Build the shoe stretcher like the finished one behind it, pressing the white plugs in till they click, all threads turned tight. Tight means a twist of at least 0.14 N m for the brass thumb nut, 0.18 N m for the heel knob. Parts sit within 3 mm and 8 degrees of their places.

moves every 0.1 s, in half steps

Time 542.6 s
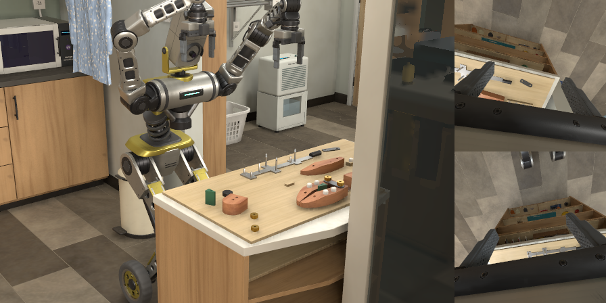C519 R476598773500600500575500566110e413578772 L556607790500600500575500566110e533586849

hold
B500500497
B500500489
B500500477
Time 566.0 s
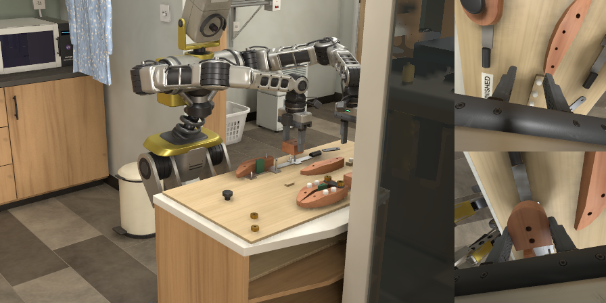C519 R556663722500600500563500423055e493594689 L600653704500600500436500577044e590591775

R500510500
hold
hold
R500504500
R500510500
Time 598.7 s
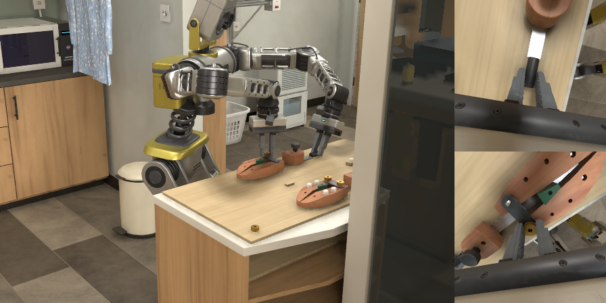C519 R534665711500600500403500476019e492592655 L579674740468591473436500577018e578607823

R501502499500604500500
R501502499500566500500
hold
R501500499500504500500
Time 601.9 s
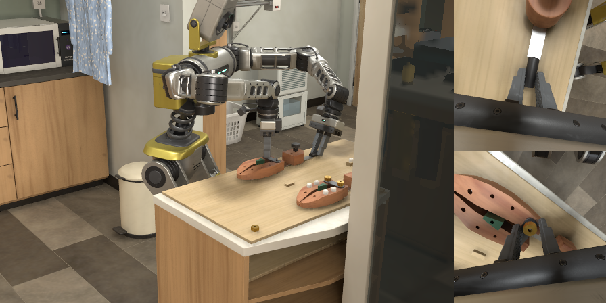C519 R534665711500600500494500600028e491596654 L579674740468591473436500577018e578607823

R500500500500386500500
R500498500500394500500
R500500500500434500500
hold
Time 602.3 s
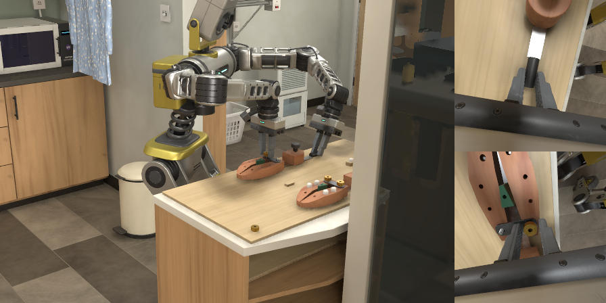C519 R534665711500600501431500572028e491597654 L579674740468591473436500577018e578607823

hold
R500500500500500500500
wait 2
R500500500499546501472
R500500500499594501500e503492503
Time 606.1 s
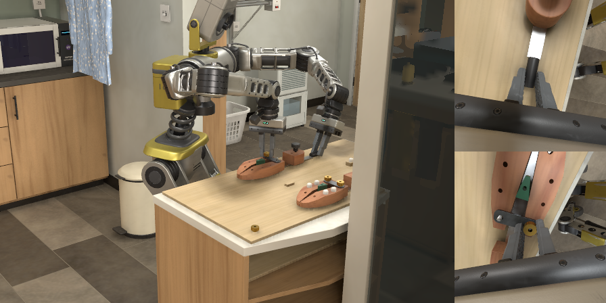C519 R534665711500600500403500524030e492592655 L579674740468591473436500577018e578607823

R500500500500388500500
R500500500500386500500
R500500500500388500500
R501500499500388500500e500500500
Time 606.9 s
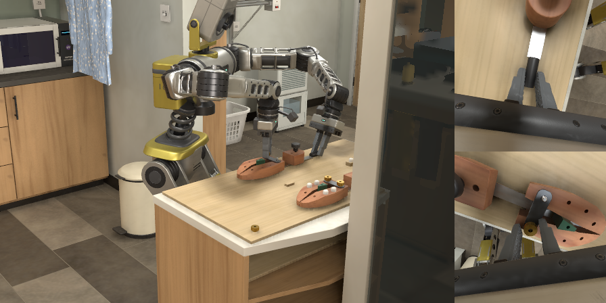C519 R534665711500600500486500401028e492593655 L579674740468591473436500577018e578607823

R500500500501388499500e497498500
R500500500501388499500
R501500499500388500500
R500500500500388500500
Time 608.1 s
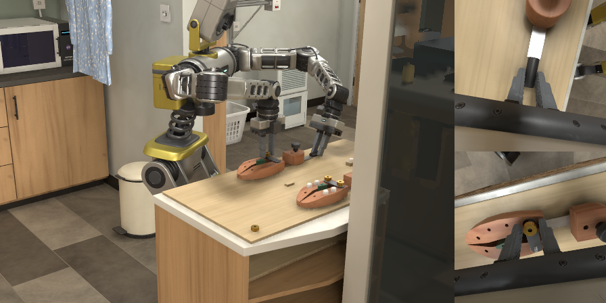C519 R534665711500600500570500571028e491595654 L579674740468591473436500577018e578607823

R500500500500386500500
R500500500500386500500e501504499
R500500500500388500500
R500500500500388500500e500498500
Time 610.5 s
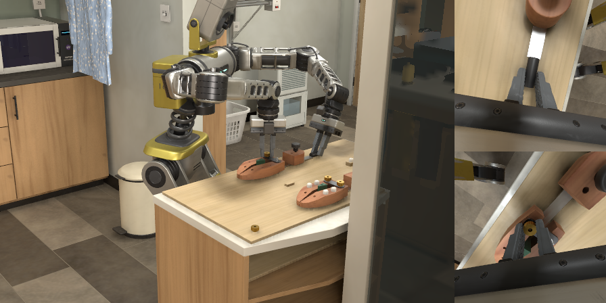C519 R534665710500600500600500493019e491595654 L579674740468591473436500577018e578606823

R501500501500612500500
R501500501500612500500
R501500501500614500500e501496501
R501500501500614500500
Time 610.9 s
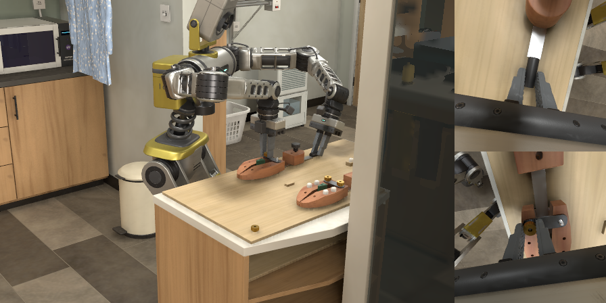C519 R534665711500600500569500428019e491594654 L579674740468591473436500577018e578607823

R501500501500612500500
R501500501500612500500e501494501
R503500500500614500500
R503500500500614500500
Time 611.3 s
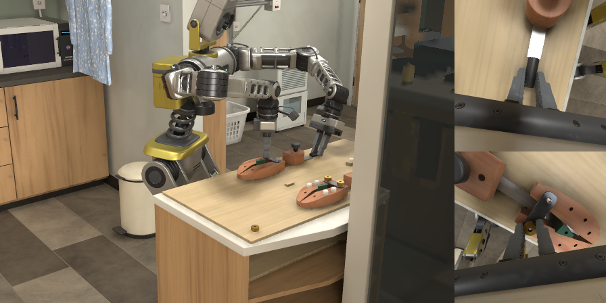C519 R534665711500600500482500402019e492593655 L579674740468591473436500577018e578607823

R503500500500612500500e501494501
R503500500500612500500
R501500499500612500500
R501500499500614500500e500492503
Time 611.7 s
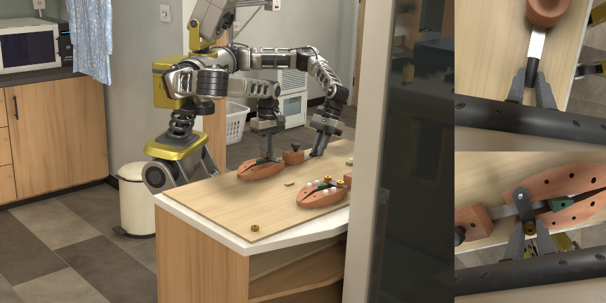C519 R534665711500600500421500439019e492593655 L579674740468591473436500577018e578607823

R501500499500614500500
R501500499500612500500
R501500499500604500500
R500500500500566500500
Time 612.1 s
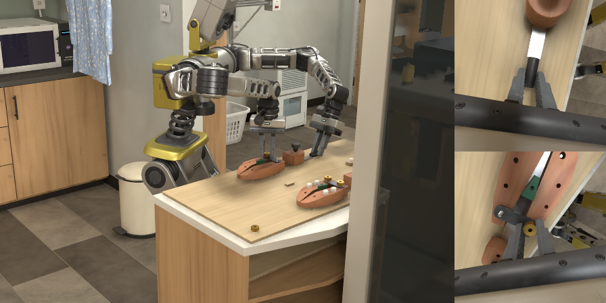C519 R534665711500600500403500525019e492592655 L579674740468591473436500577018e578607823

R500500500500526500500
hold
hold
R500500500500452500510e501496501
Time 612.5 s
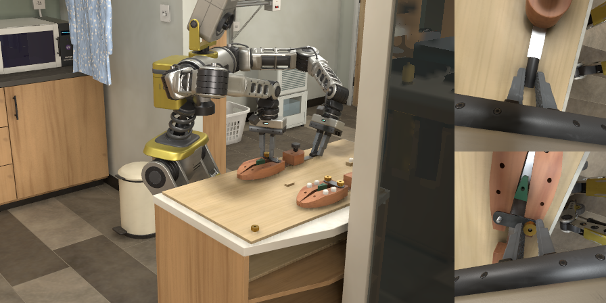C519 R534665711500600500407500537019e492592655 L579674740468591473436500577018e578607823

R500500500500406500509
R500500500500388500500
R500500500500388500500
R501500499500388500500e500500500
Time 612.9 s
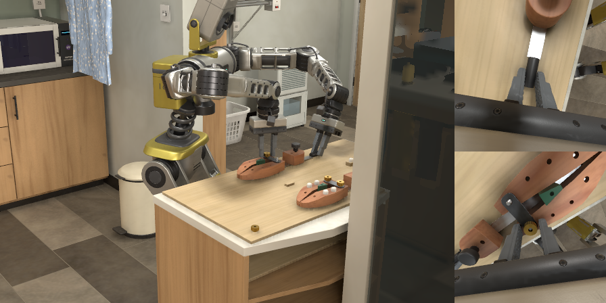C519 R534665711500600500407500463028e492593655 L579674740468591473436500577018e578607823

R500500500500388500500
R500500500500386500500
R499500499500386500500
R500500500500388500500e499498499
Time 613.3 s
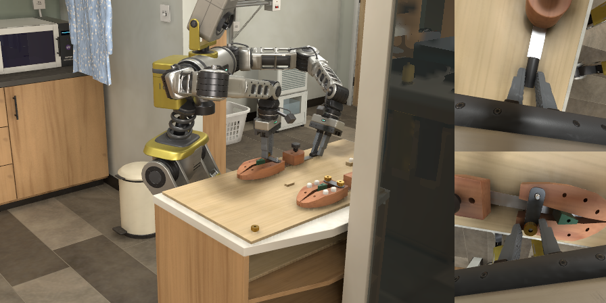C519 R534665711500600500466500406028e492594655 L579674740468591473436500577018e578607823

R500500500501388499500
R500500500501388499500
R500500500500388500500
R500500500500386500500e501498501
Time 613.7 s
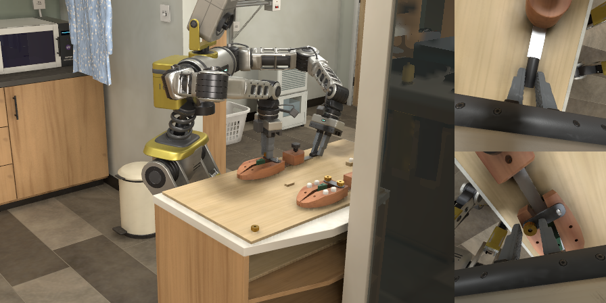C519 R534665711500600501537501407028e492594654 L579674740468591473436500577018e578607823

R500502500500386500500
R500500500500388500500
R500500500500388500500
R501500499500388500500e499498499
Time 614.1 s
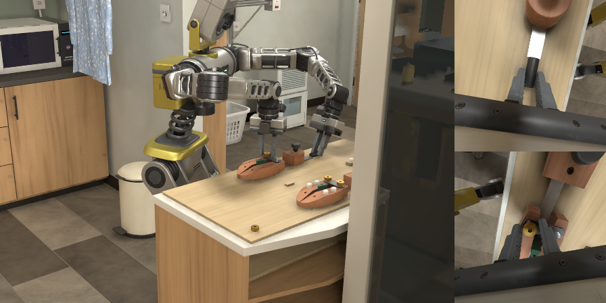C519 R534665711499600500597501476028e492595654 L579674740468591473436500577018e578607823

R500500500501386499500
R500500500501386499500
R499500499500388500500
R500500500500388500500e501498501
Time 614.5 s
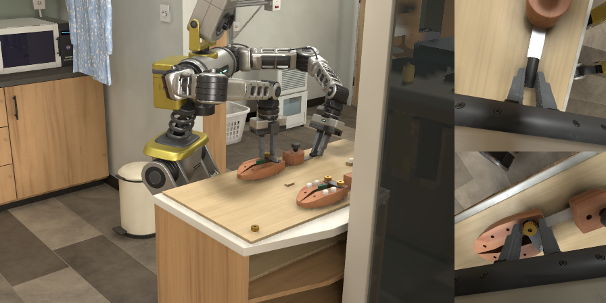C519 R534665710500600500583500556028e491596654 L579674740468591473436500577018e578607823

R500500500500388500500
R500500500500388500500
R500500500500386500500
R500500500500386500500e500498500
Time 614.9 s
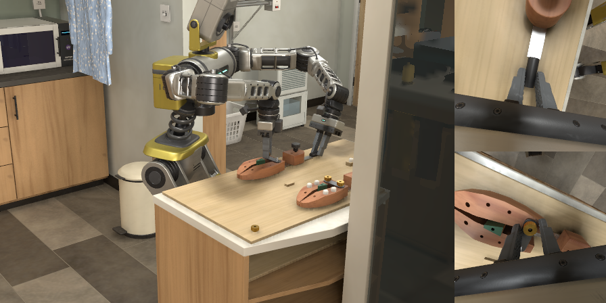C519 R534665711500600500524500597028e491596654 L579674740468591473436500577018e578607823

R500500500500388500500
R500500500500388500500
R500500500500394500500
R500500500500434500500
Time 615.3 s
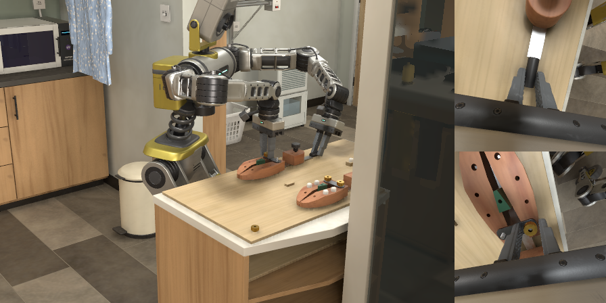C519 R534665711500600500445500583028e491597654 L579674740468591473436500577018e578607823

R500500500500476500500
hold
hold
R500500500500548500472e501492501
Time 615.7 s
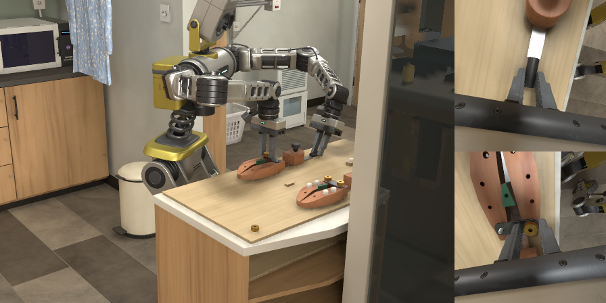C519 R534665711500600500429500571028e491597654 L579674740468591473436500577018e578607823

R500500500500594500500
R500500500500610500500
R500500500500612500500e501498501
R500500500500614500500
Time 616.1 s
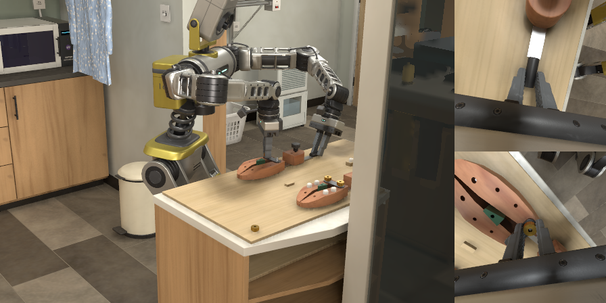C519 R534665711500600500486500599020e491596654 L579674740468591473436500577018e578606823

R500500500500614500500e500492503
R500500500500612500500
R500500500500612500500
R500500500499614501500
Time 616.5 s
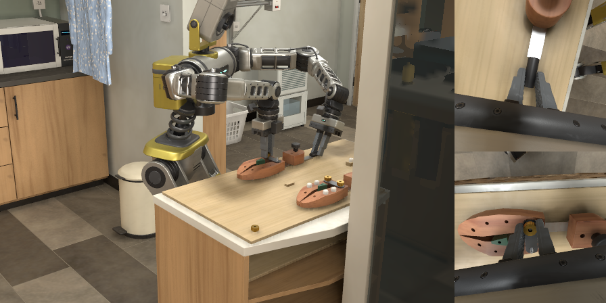C519 R534665711500600500572500569020e491596654 L579674740468591473436500577018e578607823

R500500500499614501500e504496501
R500500500500612500500
R500500500500612500500e500490503
R500500500500614500500
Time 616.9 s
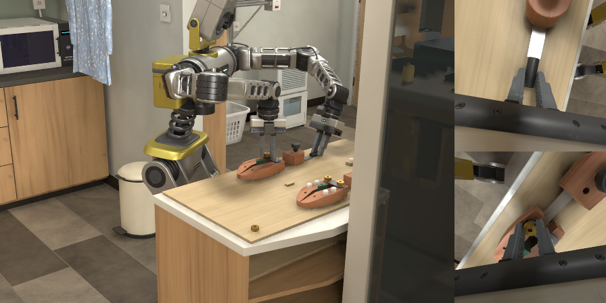C519 R534665710500600500600500503020e491595654 L579674740468591473436500577018e578607823

R500500500500614500500
R500500500500612500500
R501500501500612500500e501494501
R501500501500614500500
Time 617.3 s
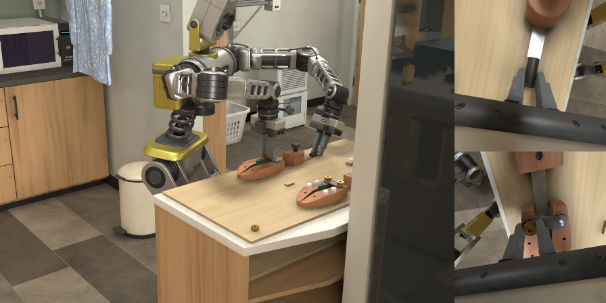C519 R534665711500600500561500421020e491594655 L579674740468591473436500577018e578607823

R501500501500614500500
R500500500500612500500
R500500500500612500500e501494501
R500500500500614500500
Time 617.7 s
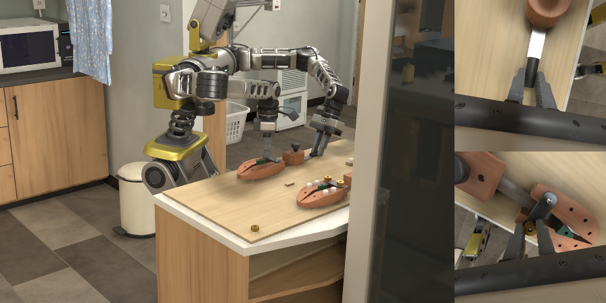C519 R534665711500600500493500400020e492593655 L579674740468591473436500577018e578607823

R501500501500614500500
R503500500500612500500e501494501
R501500499500612500500
R501500499500614500500
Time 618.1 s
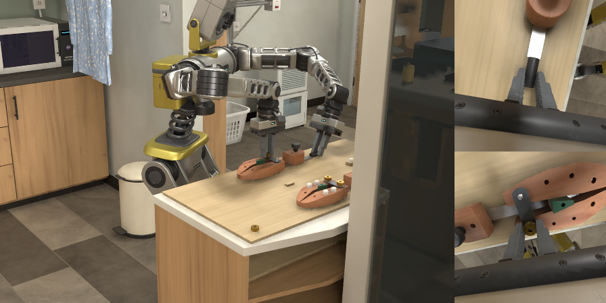C519 R534665711500600500415500447020e492592655 L579674740468591473436500577018e578607823

R500500500500614500500e501496501
R500500500500612500500
R500500500500604500500e500490503
R500500500500566500500
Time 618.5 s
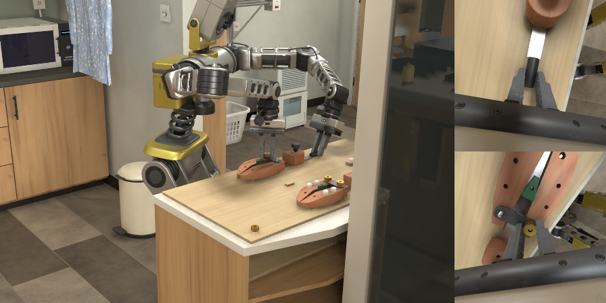C519 R534665711500600500403500526020e492591655 L579674740468591473436500577018e578607823

R500500500500526500500
hold
hold
R500500500500452500510
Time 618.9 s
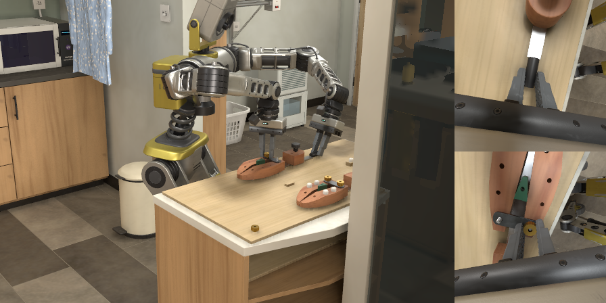C519 R534665711500600500407500537020e492591655 L579674740468591473436500577018e578607823

R500500500500404500508
R500500500500384500500
R500500500500384500500e500500500
R501500499500384500500
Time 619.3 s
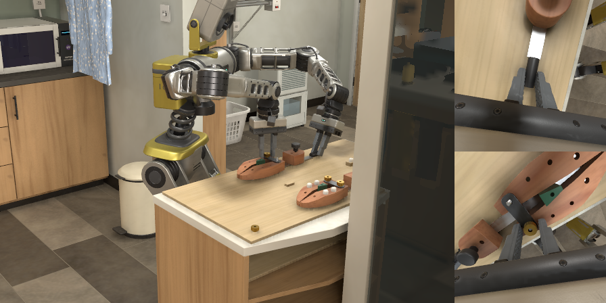C519 R534665711500600500408500461028e492592655 L579674740468591473436500577018e578607823

R500500500500384500500
R500500500500384500500
R500500500500384500500e500500500
R500500500500384500500
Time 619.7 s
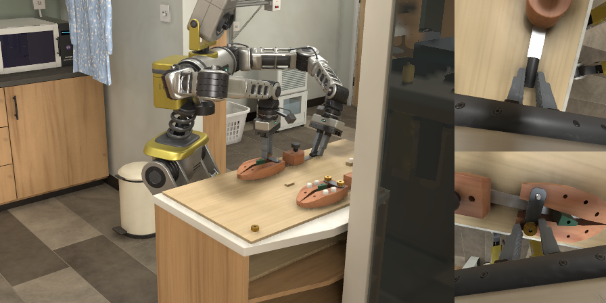C519 R534665711500600500469500405028e492593655 L579674740468591473436500577018e578607823

R500500500500384500500
R500500500500384500500
R500500500500384500500e500500500
R500502500501384501500
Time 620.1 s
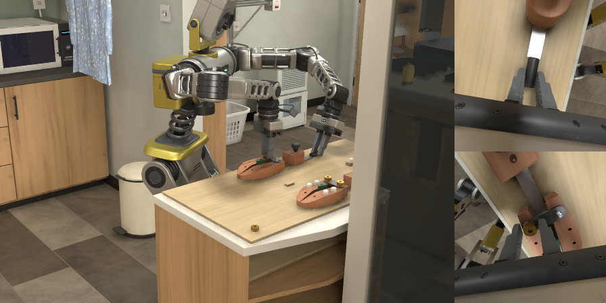C519 R534665711500600500552500415028e492594655 L579674740468591473436500577018e578607823

R500500500501384501500
R500500500500384500500e499500499
R500500500501384499500
R500500500500384500500
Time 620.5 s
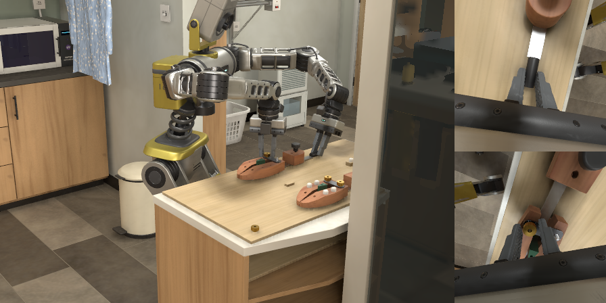C519 R534665711500600500599500484028e492595654 L579674740468591473436500577018e578607823

R500500500500384500500
R500500500500384500500e500498500
R500500500500384500500
R500500500500384500500
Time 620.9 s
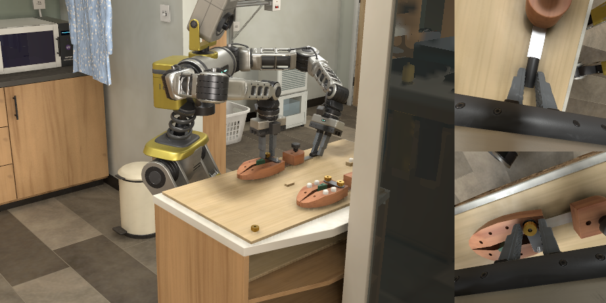C519 R534665711500600500576500565028e492595654 L579674740468591473436500577018e578607823

R500500500500392500500
R500500500500432500500e500498500
R500500500500474500500
hold
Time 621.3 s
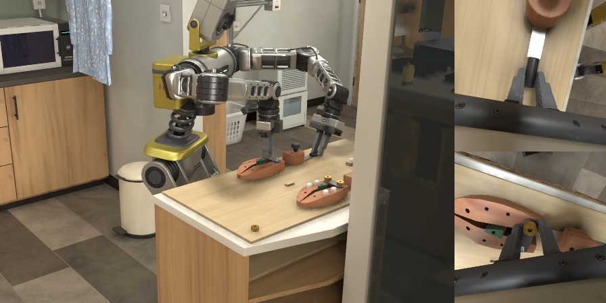C519 R534665711500600500534500594028e492596654 L579674740468591473436500577018e578607823

hold
R500500500500550500472
R500500500500596500500
R500500500500614500500e500496500
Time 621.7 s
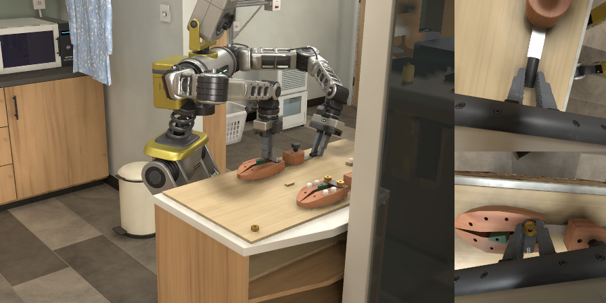C519 R534665710500600500563500577020e492596654 L579674740468591473436500577018e578607823

R500500500500616500500
R500500500500616500500
R500500500500616500500e500496500
R500500500500616500500
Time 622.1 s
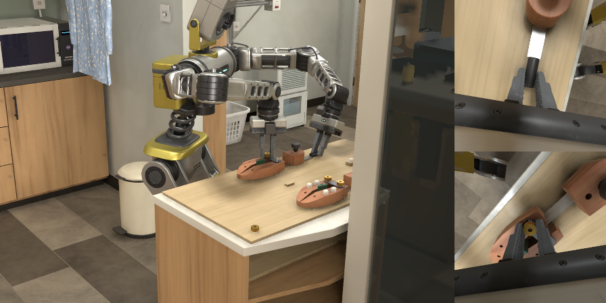C519 R534665710500600500599500513019e492595654 L579674740468591473436500577018e578606823

R500500500500616500500
R501500499500616500500e499494501
R501500499500616500500
R501500499500616500500
